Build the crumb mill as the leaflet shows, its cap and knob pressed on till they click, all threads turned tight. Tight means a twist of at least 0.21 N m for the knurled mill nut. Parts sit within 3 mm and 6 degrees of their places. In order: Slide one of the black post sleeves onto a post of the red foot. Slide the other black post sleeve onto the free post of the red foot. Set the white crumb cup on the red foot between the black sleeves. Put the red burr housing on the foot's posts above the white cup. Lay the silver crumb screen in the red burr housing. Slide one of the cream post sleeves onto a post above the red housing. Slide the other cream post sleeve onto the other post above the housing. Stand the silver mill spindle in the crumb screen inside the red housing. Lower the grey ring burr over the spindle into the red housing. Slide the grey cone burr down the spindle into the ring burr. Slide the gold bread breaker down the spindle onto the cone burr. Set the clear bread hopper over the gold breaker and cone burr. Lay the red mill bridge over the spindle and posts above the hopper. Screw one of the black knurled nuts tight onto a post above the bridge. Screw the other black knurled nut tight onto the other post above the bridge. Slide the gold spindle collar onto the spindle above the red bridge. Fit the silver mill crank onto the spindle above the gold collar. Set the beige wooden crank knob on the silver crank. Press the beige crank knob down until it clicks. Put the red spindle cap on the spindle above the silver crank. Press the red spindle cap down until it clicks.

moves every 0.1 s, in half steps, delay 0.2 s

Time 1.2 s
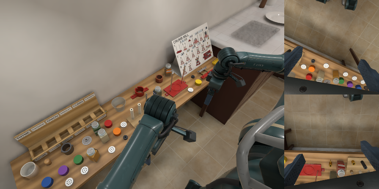C549 R577650374500600500443500418110e650607365 L508632306500600500441500419110e473591240

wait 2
R496504501498504502500
R490508499497512507500
R484514500496520511500e501522506
R476518499492526513500e501530510
R467524497488532516500e498538514
R459526496484540518500e496542515
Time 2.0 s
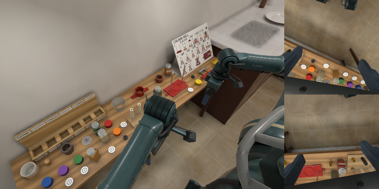C549 R573653374493600497433493426110e651610366 L508632306500600500441500419110e473591240

R450528491481544519500e492546517
R440528489477548520500e489548520
R429528482473550520500e479554525
R420526475470552518500e471554524
R415522468466552517500e464552528
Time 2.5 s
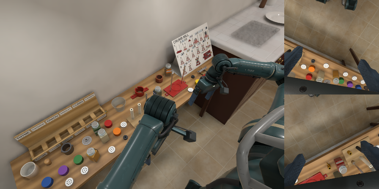C549 R557661371471594484412467467110e647623372 L508632306500600500441500419110e473591240

R409518461462552514500e457546526 Le500500498
R404514453459550512500e448536530
R399508446457548508500e436532530
R402504437456544502500e434524530
R410500434458540500500e429514524
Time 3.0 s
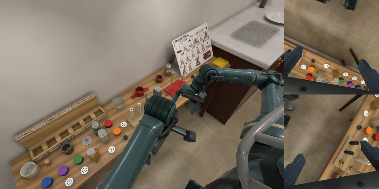C549 R533664359452582470412456521110e635634379 L508632306500600500441500419110e473591240

R415498431461536496500e431504524
R423498428461534494500e432496520
R431498431464530491500e432490516
R442496432468528490500e435484511
R452498436472524488500e441482509
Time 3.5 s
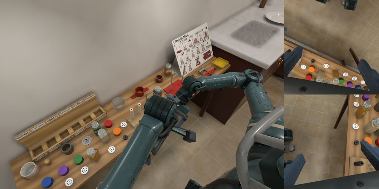C549 R513664341445573459423475558110e616635385 L508632306500600500441500419110e473591240

R461500443476522487500e446476506
R467502454480520489500e452474503
R474502461484516490500e460476502
R481502468487514492500e467478499 Le500496500
R486502476491510493500e473482498
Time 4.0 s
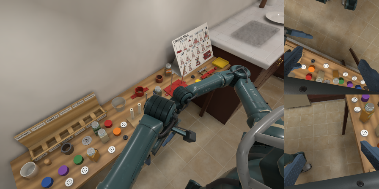C549 R504664328445571455433495574110e602629386 L508632306500600500441500419110e473591240

R491504483493506495500e486488500
R495500491
hold
R500500500500502500500
hold
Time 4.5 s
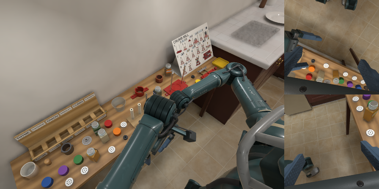C549 R502664325446571455436500577110e598626386 L508632306500600500441500419110e473590240

hold
B501500500
B505497497
B514492493
B524486488
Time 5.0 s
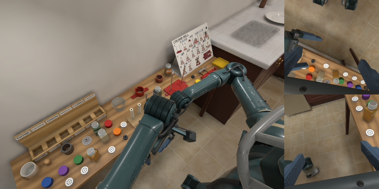C549 R502664326445571456437500578110e598626387 L508632307500600500441500420110e473591240

B534480484
B542475480
B548471476
B553468473
B557466471
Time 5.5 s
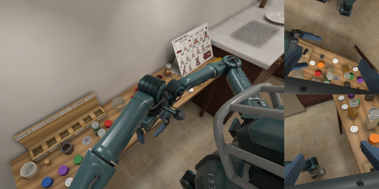C549 R498664350442571459442500581110e598626405 L503632330500600500436500423110e464591266

B560465470
B560464470
B559465471
B556466472
B552469474
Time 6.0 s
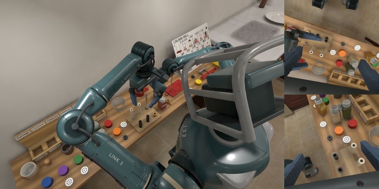C549 R495664395438571466452500588110e600626435 L498632375500600500427500431110e452591312

B546472477
B539477481
B531482485
B522487489
B512493493
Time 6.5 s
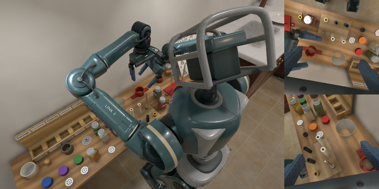C549 R496665424436571470458500591110e604626457 L497632404500600500423500437110e447591346

hold
hold
hold
hold
hold
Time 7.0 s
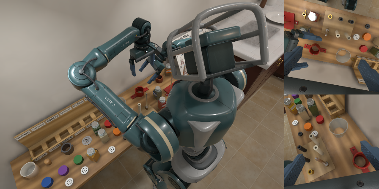C549 R497664426435571471459500591110e605626460 L498632405500600500422500437110e447591351

L497514490497492494460
L493530479494482487460
L488546473493476481460
L487550469493472479460
L487552468491470477460
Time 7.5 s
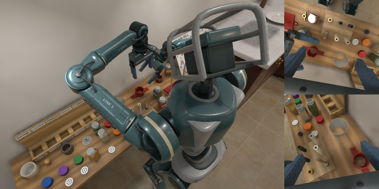C549 R497664426435571471459500591110e605626460 L496638402508600497429504429088e442595348

L487552468491470477467
L487552468491470477500
L487552468493470477500e464542447
L487552468493470477500e468542444
L486552470491470477500e472542443
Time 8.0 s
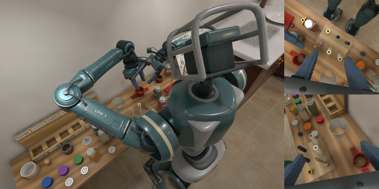C549 R497664426435571471459500591110e605626460 L493651394530595495453510413046e431606337

L486550470491470477500
R499500494500500500460 L486550470491470477500
R501500465500500500460 L487550469491472479500
R502500433500500500460 L488550471493472479500
R503500407500500500460 L486550472493470477500
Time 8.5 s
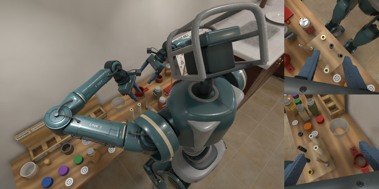C549 R497664421435571471459500591091e605626460 L489666385551586499482509402046e425618321

R503506394500500500460 L486550470491470477500
R505536408500500500468 L486550470491470477500
R508570432 L486548472491472479500
R515594449e472554502 L487540478493476483500e503516465
R522604458500498500500 L491530483496482486500
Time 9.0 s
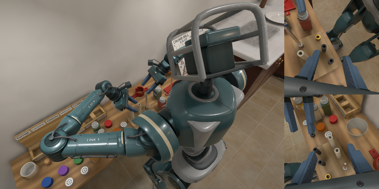C549 R498671401435571471459500591051e594628462 L486677379566575507508503400046e424629304

R527608462 L495516491499490492500
R525606462
R522590469
R517568477e504554485
R510536486
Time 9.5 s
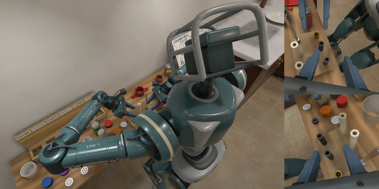C549 R504699390435570470458500591046e593649459 L484681376570571512516500401046e424630298

R503514495
hold
hold
R489514492502500498500
R478532485
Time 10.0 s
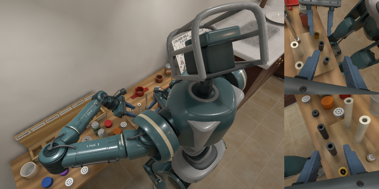C549 R505702389435570470458500591046e593653458 L484681376570571512516500401046e424630298

R473544484
R478544489
R484534490
R489522494
R494512499
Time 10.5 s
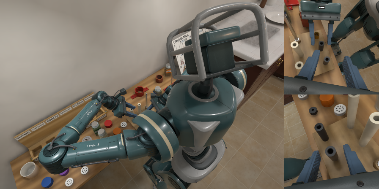C549 R499712385436571471458500591046e586661455 L484681376570571512516500401046e424630298

R498504500e496498501
Re496494503
R500498500500500500467
hold
hold
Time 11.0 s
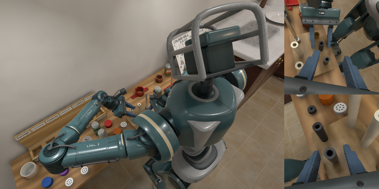C549 R499713385436571471458500591046e585661455 L484681376570571512516500401046e424630298

hold
hold
hold
hold
hold
hold
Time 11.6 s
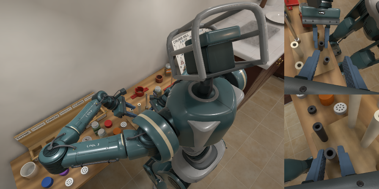C549 R499713385436571471458500591018e585661455 L484681376570571512516500401046e424630298

hold
R500500500500500500494
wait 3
R500496500 L500504500
R500474500 L500524500
R500448502 L500548498
R504434514 L502570498
R513434532e524436523 L502580498500498500500
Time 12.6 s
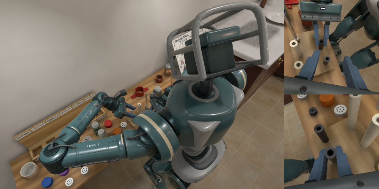C549 R499708385436571471458500591018e585658456 L484686376570571511516500401046e424632299

R522436557e554418526 L500570498
R531438576e580412519 L500552498
R537438586e592410507 L500528498
R541436585e596414494
R544434582
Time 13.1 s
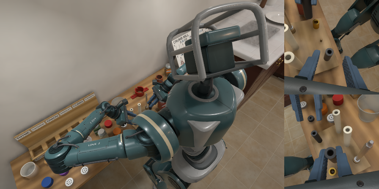C549 R506691401436571471458500591018e600638460 L485702376570571512517500401046e425638301

R547434576 L500500500
R555434571
R558434568
R564434563498500500500
R565436561
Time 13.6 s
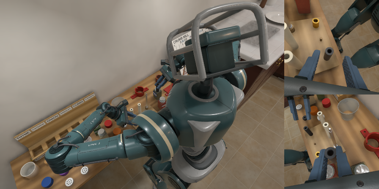C549 R520672422436571471459499591018e627626452 L485702376570571512517500401046e425637301

R567438561
R568442565
R571456573
R572470578
R571488585
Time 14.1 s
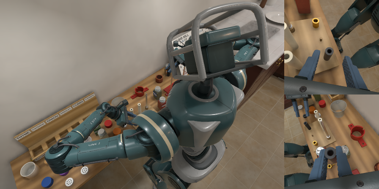C549 R538658440435571471459500591018e645628439 L485702376570571512517500401046e425637301

R569502587
R568514589
R565518588
R555518573
R542514554
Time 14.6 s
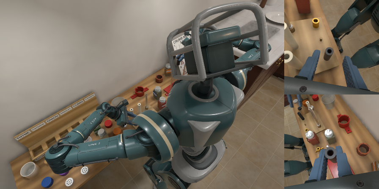C549 R555659462436571471459500591018e650629433 L485702376570571512517500401046e425637301

R522508529
hold
R498500502
hold
R502500500
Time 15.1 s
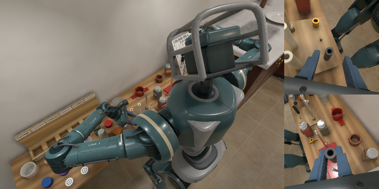C549 R559661468436571471459500591018e650629433 L485702376570571512517500401046e425637301

R520504497502500500500
R536508495e517512477
R532516495e515514480 Le502504498
R516522498500498498500
R504522499
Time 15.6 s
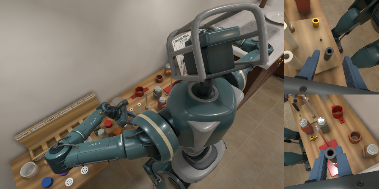C549 R565663467436571471459499591018e652631429 L485701376570571512517500401046e425638301

R502524500
R500520500
R500518502 L500500500
R500518502
R500518502
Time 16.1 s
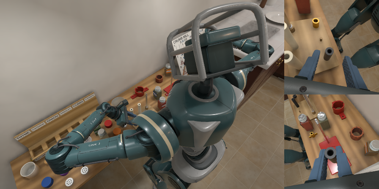C549 R565668467437572471458500591018e653631429 L485702376570571512517500401046e425638301

hold
R500504500
R500504500502502500500
hold
hold
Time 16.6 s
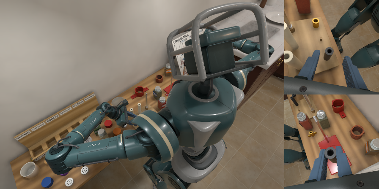C549 R565670467437572472459499591018e653631429 L484702376570571512517500401046e425638301

R500526502
R500558502
R500578502
R500584502
R501586504
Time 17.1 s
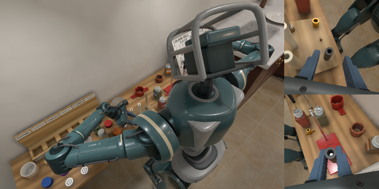C549 R565682467436572472458499591018e653631429 L485702376570571512517500401046e425638301

R501586504
R501586504
R501586504
R501580504
R501570504
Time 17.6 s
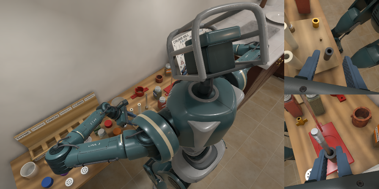C549 R565704467436572471458499591018e649631434 L485702376570571512517500401046e425638301

R501550504
R501530504
R501512504
hold
hold
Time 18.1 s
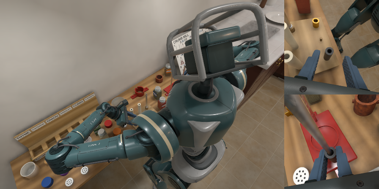C549 R565713467436571471458500591018e645632439 L484702376570571512517500401046e425638301

R501504504502500498510
hold
hold
hold
R502494500 L502502500
R517478508 L513518506
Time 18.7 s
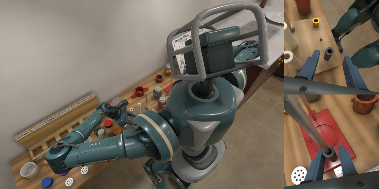C549 R565714467437572472458499591028e645632439 L484702376570571512517500401046e425638301

R530462514500502500540 L524534511498502500500
R531450516500508498540 L528546510
R522448513499516496540 L525546508500500500500
R512448510499526494540e532500457 L519538505
R505448507499534492540e530504455 L512526502500500500467
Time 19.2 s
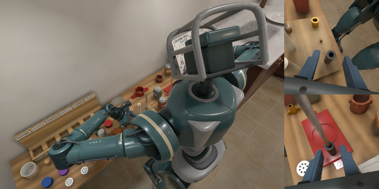C549 R571706470437573474462500593042e650631433 L489709377570571511516499401046e425642307

R501448506499538492540e530504455 L506512501500500500500
R499448506499538492500e525500462
R501448504499536492500e519500467
R503448504497536490500e516500471
R503448506499536490500
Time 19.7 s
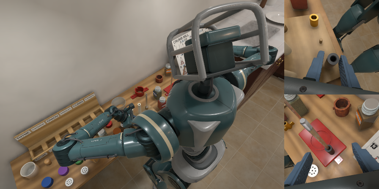C549 R572691472437578496495502600091e657632422 L492713378570571511516499401019e425644308

R501448506499538492500
R501448504499538492500 L500500500500500500494
R503448504497536490500 L500496500
R503448506497536490500 L500476500
R501450508499536490500 L500452502
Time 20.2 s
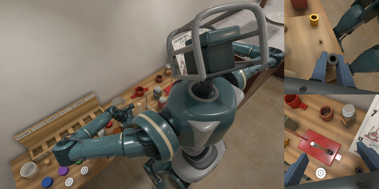C549 R572677473446583514528502596095e660631417 L492713378570571511516500401018e425644308

R498456512499538492500 L508440511500494500500
R495466519499538492500 L518440524500488500500e495470507
R490476526497536492500 L533444548500478500500
R485484535495536493500 L548448568500470500500
R482492541493538493500 L556450577500464500500
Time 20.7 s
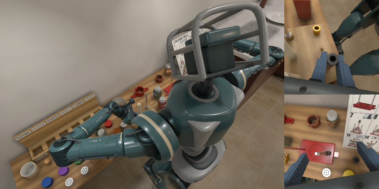C549 R572667476459587528555500583095e657629422 L494701381569571516522500403018e424638310

R480498543493536495500 L556450579502462500500
R481500539495530495500 L554448579502462500500e508452584
R486502528495522497500 L554448579502462500500
R492502515498512498500 L554448579500462500500
L554450577500460498500
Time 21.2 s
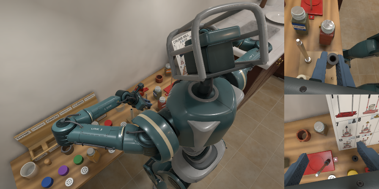C549 R567666487474590534579500562095e648628435 L510686403559571538554500416018e426627330

L552448577500460498500
R500500500500500500500 L552448577502460500500
L552448577502462500500
L551450575500462500500e561484588
L549450574500462498500e569476583
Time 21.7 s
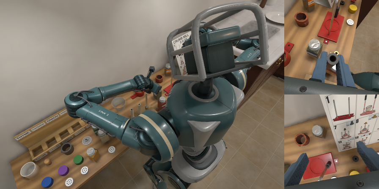C549 R567666488474591534580500560095e647628436 L524673423543571556579500438018e436622353

L549450572502464500500e574470576
L541456561502470500500
L531468544500476500500
L515484522500486498500
L505494507
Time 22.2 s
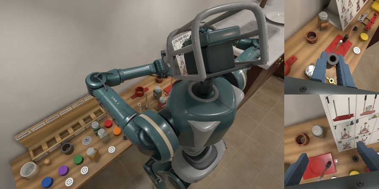C549 R567666488474591534580500560095e647628436 L535662438527571565592500461018e453616371

hold
hold
hold
hold
hold
hold
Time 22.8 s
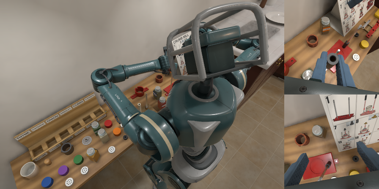C549 R567666488474591534580500560095e647628436 L536661440525571566594500465018e454616372

hold
L514502512
L526504525
L535504533
L533504534
L531506530500500500500
L526510525
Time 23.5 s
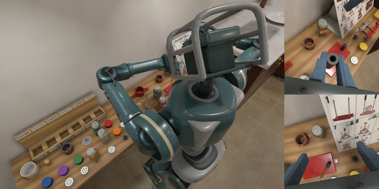C549 R567666488474591534580500560095e647628436 L542662446525571566594500465018e461617377

L516514516
L505518505
L500520500
L498518498
L500518500
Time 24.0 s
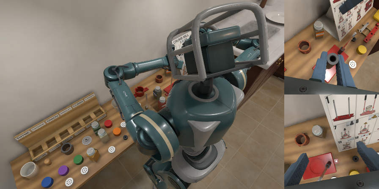C549 R567666488474591534580500560095e647628436 L546666449525571566594500465018e465620379

L500516500
L500516500
L500516500e500500500
Le500498500
L500504500
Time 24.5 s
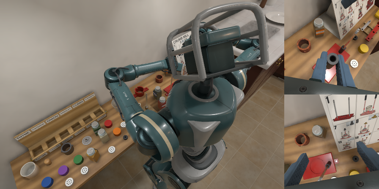C549 R567666488474591534580500560095e647628436 L546670449525571566594499465018e465622380

L500500500498500500500
hold
hold
hold
hold
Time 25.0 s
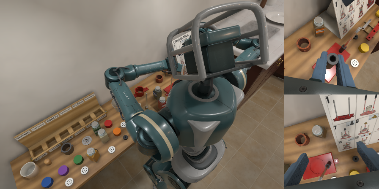C549 R567666488474591534580500560095e647628436 L546671449525572565594500465018e465622380

L500528498
L500558498
L500580498
L500584500
L500586498e508552503
L500586498e508548501
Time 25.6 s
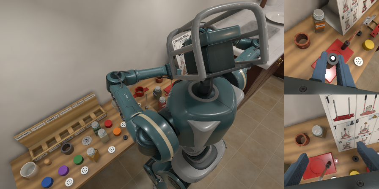C549 R567666488474591534580500560095e647628436 L546687449525572565594499465018e465631380

L500586498e508550499
L502586498e512554498
L500580498
L500572498
L500550498
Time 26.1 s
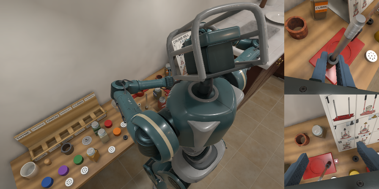C549 R567666488474591534580500560095e647628436 L546707449525572565594499465018e468644380

L500530498
hold
L500510498
hold
hold
L499510496498500502510
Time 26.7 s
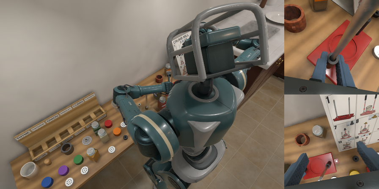C549 R567666488474591534580500560095e647628436 L546713449525571566594499465018e469650379

hold
hold
hold
L498494498
L493478483
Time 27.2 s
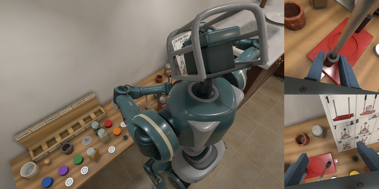C549 R567666488474591534580500560095e647629436 L546714449525572565594500465028e469650379

L485458466500498500540e466470491
L472436458500494500540e458458488
L462422459498490500540e453448485
L452414462496484501540e455444482
L444408464496480501538e454438478
